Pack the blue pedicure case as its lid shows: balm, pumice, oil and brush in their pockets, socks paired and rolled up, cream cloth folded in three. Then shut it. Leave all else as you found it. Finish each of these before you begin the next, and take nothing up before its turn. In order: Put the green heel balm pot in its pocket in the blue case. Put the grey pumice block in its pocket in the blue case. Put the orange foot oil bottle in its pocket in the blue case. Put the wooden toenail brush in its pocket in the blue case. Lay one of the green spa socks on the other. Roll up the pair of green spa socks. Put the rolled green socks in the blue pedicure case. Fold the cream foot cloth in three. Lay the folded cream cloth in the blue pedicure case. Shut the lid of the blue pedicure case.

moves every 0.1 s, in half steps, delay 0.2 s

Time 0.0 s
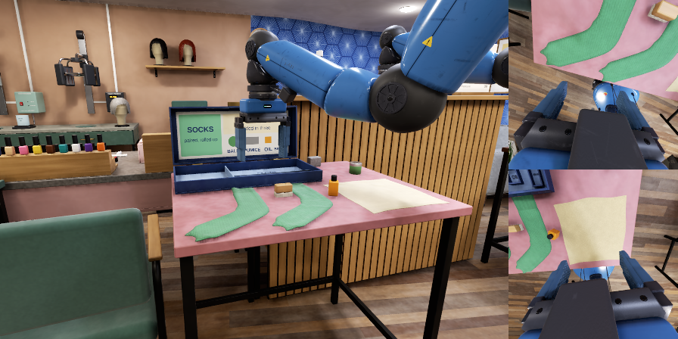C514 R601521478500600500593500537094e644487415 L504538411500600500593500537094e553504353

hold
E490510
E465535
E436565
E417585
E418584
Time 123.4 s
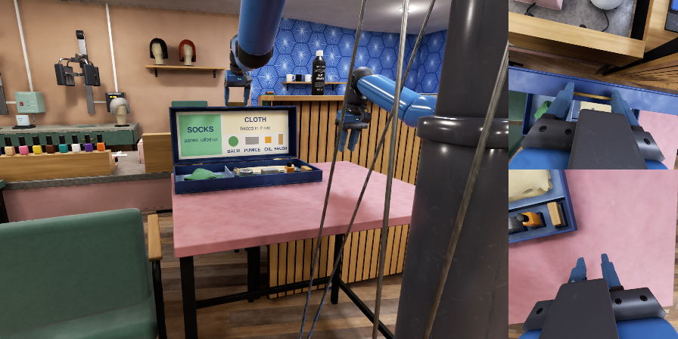C514 R576548492493597523596500528030e612514409 L479511551488590542596500528070e499473449

L515496457508500503500
L521498431510500503500
L527502414510500503500
L532512402510500503500
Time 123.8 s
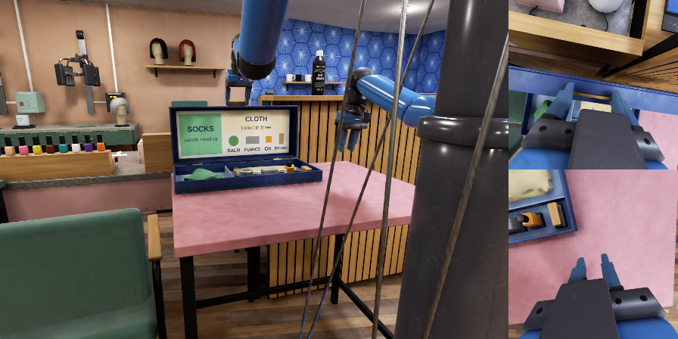C514 R576548492493597523596500528030e612514409 L481510545486587547596500528070e500481444

L532522400512500503500
L532534400514500505500
L530544404514500505500
L529556408514500505500
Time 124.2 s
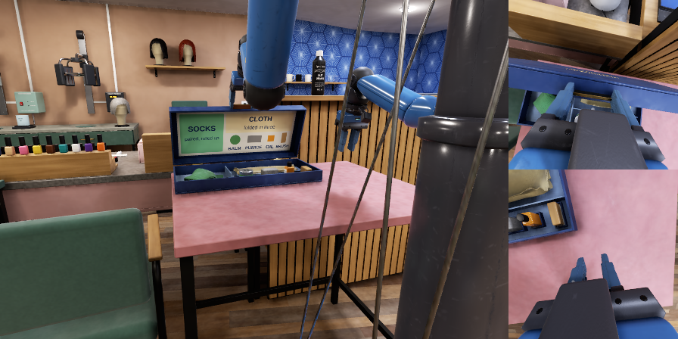C514 R576548492493597523596500528030e612514409 L487513524483581556596500528070e505499423

L527564414514500505500
L524572422514500505500
L522580429516500505500
L521588435516500505500
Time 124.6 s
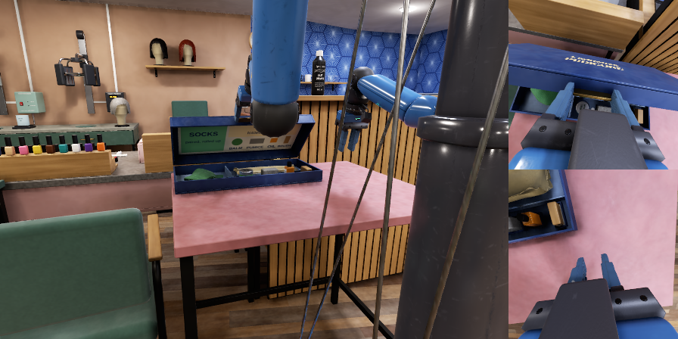C514 R577548492493597523596500528030e612514409 L493525505481573566596500528070e509511396

L518592443516500505500
L514594455516500505500
L511590465514500505500
L508574477510500503500
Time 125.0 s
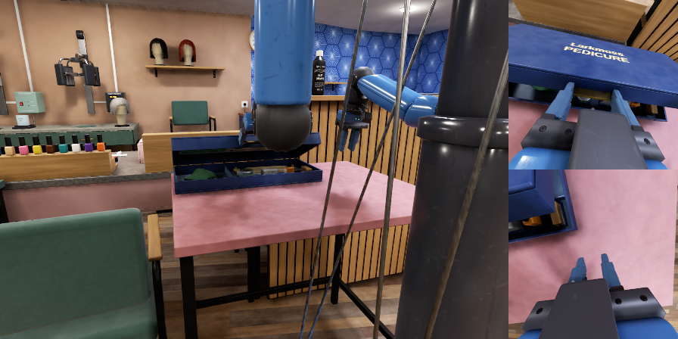C514 R577548492493597524596500528030e612514409 L497543491478563574596500528070e511514370

L505558486508500503500
L505544490
L502534494502500500500
L502530496500500500500
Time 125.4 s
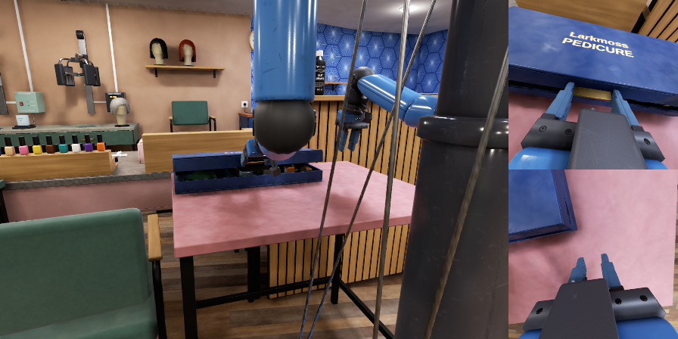C514 R577548492493597523596500528030e612514409 L498559486476555580596500528070e510513361

L502526498500502500500
L502524500
L502524500
L502528500496500498500
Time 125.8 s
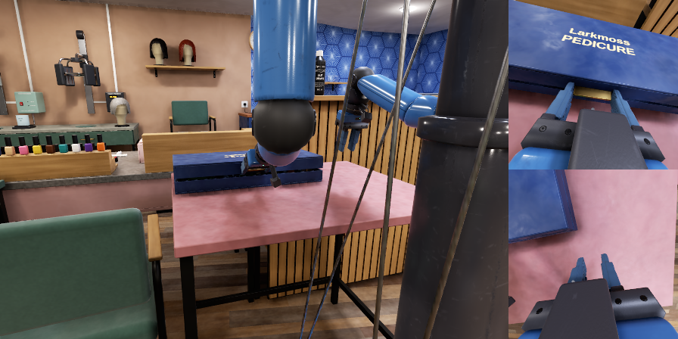C514 R577548492493597523596500528030e612514409 L499564485476552582596500528070e510513360

L502530500496500498500
L502524500
hold
hold
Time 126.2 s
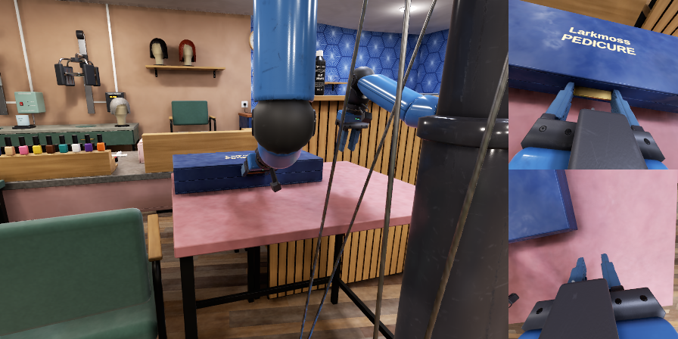C514 R577547492493597524596500528030e612514409 L499566485475550583596500528070e510513361

L500518500494500498518
L500514500
L500510500
L500506500
L502496504
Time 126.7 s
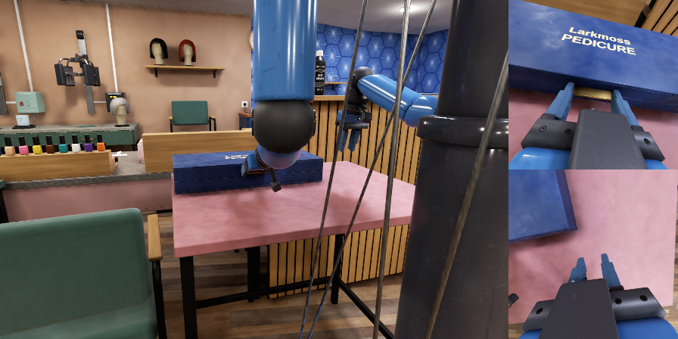C514 R577548492493597523596500528030e612514409 L499566485475551582596500528073e510513360

hold
hold
hold
hold
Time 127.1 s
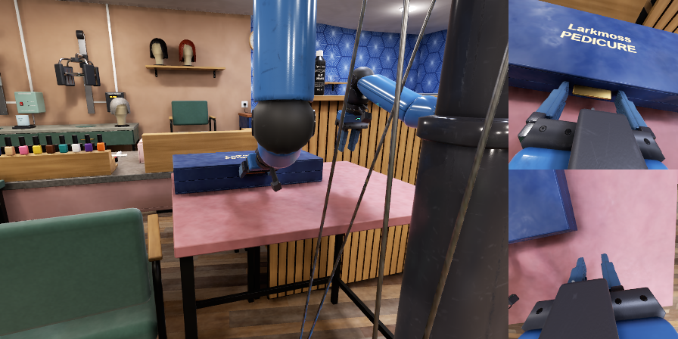C514 R577548492493597523596500528030e612514409 L499566485476553582596500528088e510513361

hold
L503486482
L509474465
L512464455
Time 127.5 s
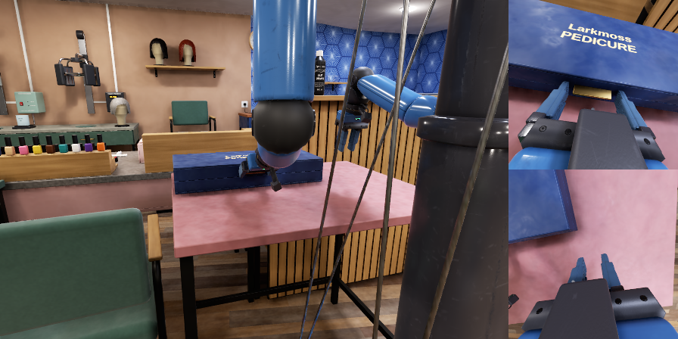C514 R577548492493597523596500528030e612514409 L499566485476553582596500528088e510513361

L512454453
L512444453
L514438453
L514434455
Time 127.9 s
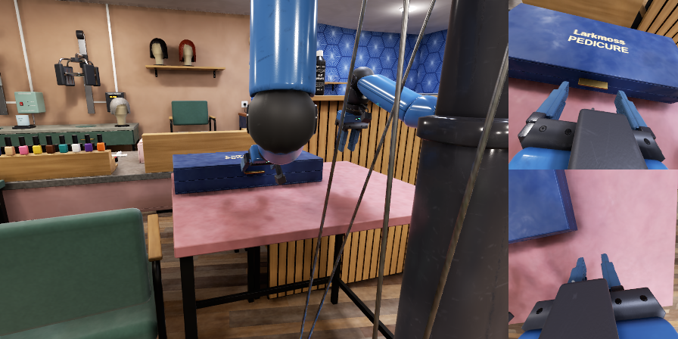C514 R577548492493597523596500528030e612514409 L501557475476553581596500528088e509511350

L513436459
L508460475
hold
hold
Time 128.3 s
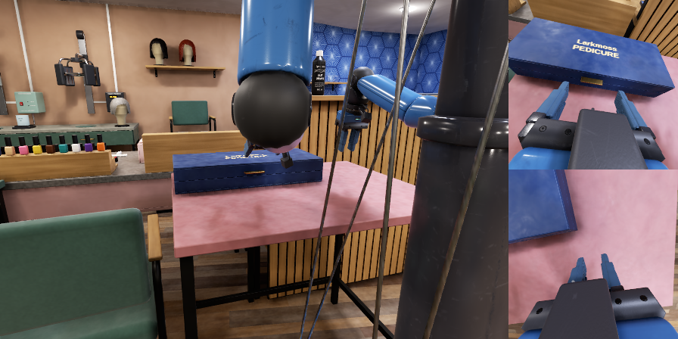C514 R577548492493597523596500528030e612514409 L504543465476553581596500528088e505507339

hold
hold
hold
hold
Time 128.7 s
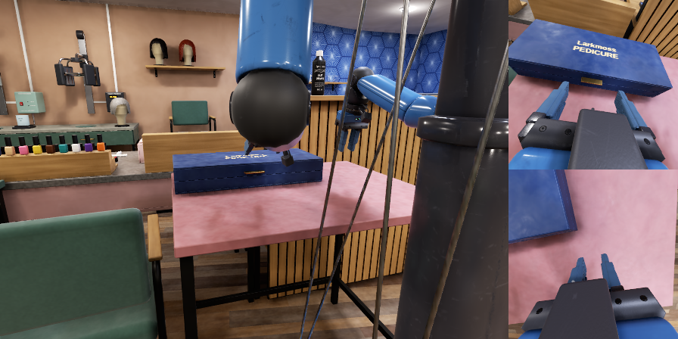C514 R577548492493597523596500528030e612514409 L504543465476553581596500528088e504507339

hold
hold
hold
hold
hold
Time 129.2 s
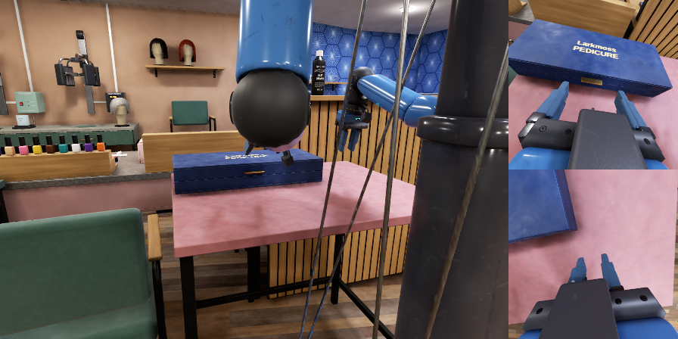C514 R577548492493597523596500528030e612514409 L504543465476553582596500528088e504507339

hold
hold
hold
hold
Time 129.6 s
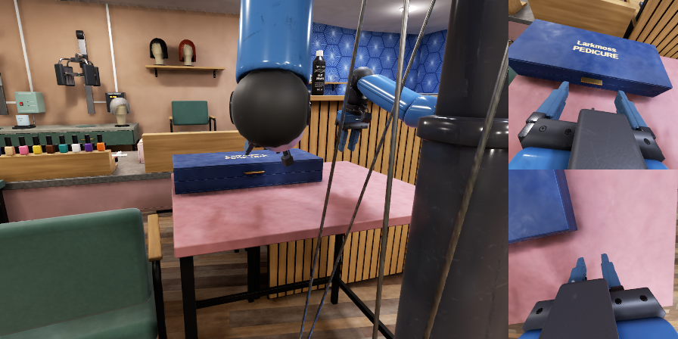C514 R577548492493597523596500528030e612514409 L504543465476553582596500528088e504507339

hold
hold
hold
hold
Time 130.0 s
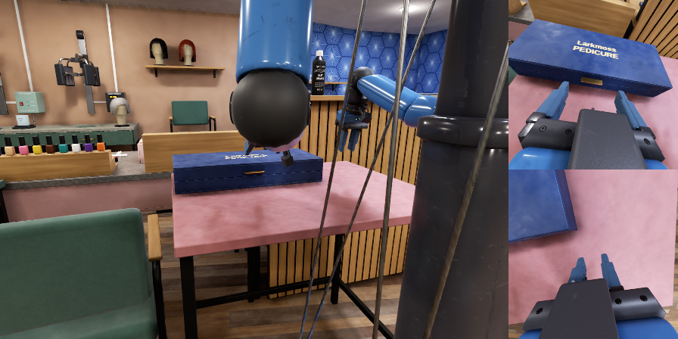C514 R577548492493597523596500528030e612514409 L504543465476553582596500528088e504507339

done
